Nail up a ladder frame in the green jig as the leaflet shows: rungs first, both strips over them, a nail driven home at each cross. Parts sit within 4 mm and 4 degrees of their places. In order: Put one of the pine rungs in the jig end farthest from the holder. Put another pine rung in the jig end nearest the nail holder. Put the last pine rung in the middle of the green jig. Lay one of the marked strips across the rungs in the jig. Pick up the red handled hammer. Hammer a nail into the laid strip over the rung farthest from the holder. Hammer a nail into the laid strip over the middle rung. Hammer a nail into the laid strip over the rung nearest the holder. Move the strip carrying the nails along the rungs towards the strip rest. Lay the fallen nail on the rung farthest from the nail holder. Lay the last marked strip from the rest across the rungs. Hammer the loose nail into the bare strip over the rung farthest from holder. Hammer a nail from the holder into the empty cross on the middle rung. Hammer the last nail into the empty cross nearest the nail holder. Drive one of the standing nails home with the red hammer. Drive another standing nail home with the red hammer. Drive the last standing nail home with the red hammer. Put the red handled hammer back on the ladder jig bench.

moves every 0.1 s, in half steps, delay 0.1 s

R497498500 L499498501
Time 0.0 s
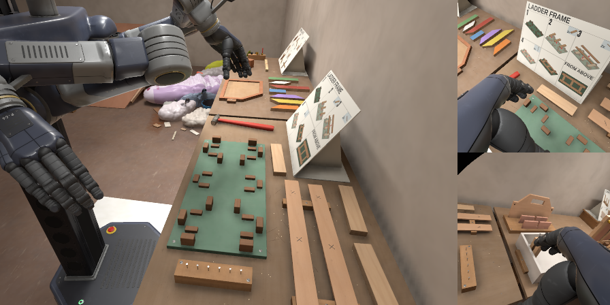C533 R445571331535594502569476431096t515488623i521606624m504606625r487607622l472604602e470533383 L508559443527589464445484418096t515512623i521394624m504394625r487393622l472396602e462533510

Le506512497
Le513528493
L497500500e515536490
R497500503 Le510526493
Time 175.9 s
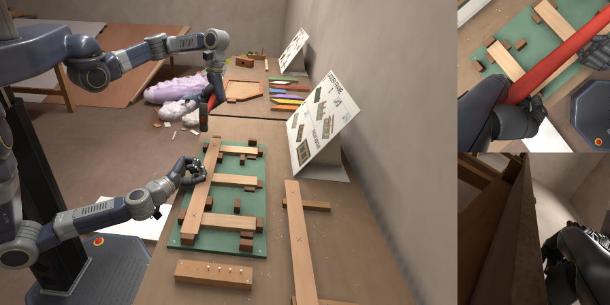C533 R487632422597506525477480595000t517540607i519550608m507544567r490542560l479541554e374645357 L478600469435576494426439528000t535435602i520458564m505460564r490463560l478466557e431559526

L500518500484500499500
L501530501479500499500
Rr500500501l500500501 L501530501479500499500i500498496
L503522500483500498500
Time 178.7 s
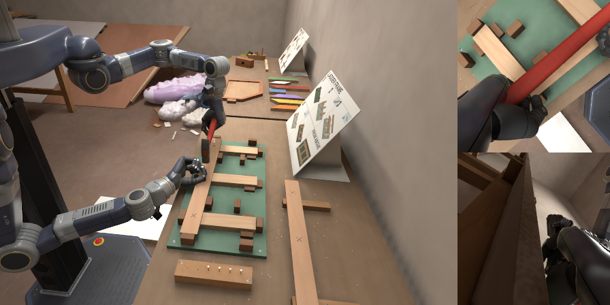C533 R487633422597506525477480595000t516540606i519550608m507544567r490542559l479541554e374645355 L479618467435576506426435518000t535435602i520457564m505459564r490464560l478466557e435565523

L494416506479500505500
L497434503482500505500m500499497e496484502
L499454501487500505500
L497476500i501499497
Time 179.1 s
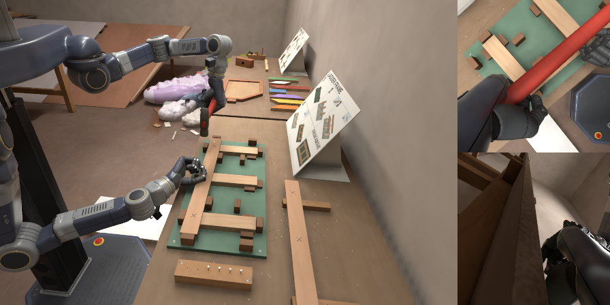C533 R487633422597506525476480595000t516540606i519550608m507544566r490542559l479541554e374645356 L478602469432573498429435526000t535435602i520457564m505459564r490464560l478466557e433561524

Rt503504498 L497490497494500500500
Rr500500499
Rt503503498i501497498 L499498499
Li500499497
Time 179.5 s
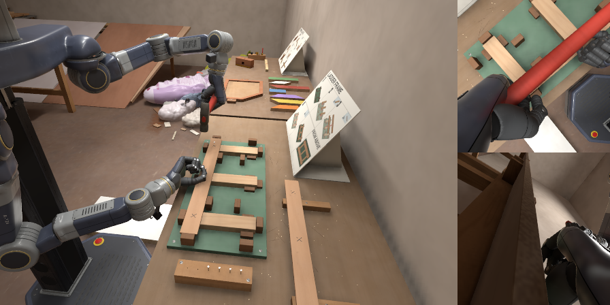C533 R487633422597506525476480595000t516540606i519550608m507544566r490542559l479541554e374645356 L478600469431573497429434527000t535435602i521458564m505460564r490464560l478466557e433560524

L500500506497500494500
L502500513498500493500r499492494
L502500513498500493500
L500500508498500493500
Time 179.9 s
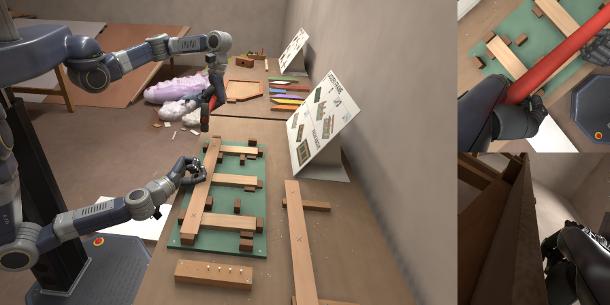C533 R487633422597506525476480595000t517540606i520550608m507544566r490542559l479541554e374645356 L478601471433574497428436526000t535435602i521458564m505460564r490464560l478466557e432560525

L499498504497500494500i500499497
Ll500493490
hold
Lr500492494
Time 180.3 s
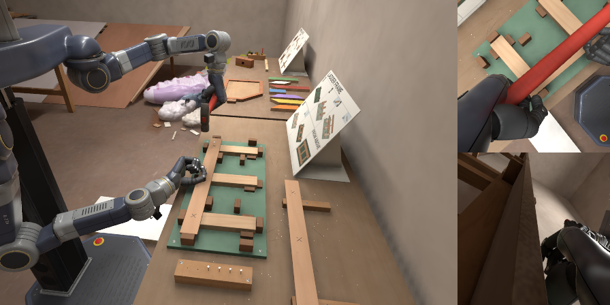C533 R487633422597506525476480595000t517540606i520550608m507544566r490542559l479541554e374645356 L479601472435576498426438525000t535435602i521458564m505460564r490464560l478466557e431560526

L500502497
L501522499506500497500
L501546501516500498500
L501562501521498498500e515506490
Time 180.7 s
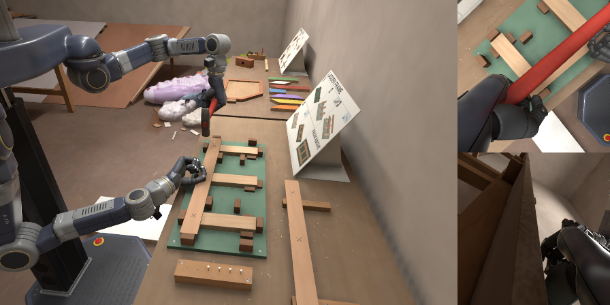C533 R487633422597506525476481595000t517540606i520550608m507544566r490542559l479541554e374645356 L479605472436577502426437522000t535435602i521458564m505460564r491463560l478466557e431560525

Rt503505498i500496498l500500499 L504568501523498497500e517506488
Rm500500499 L501560501515500495500e513514493
L500548500504500496500e503518500
L499536499498500496500i499499497r499493493
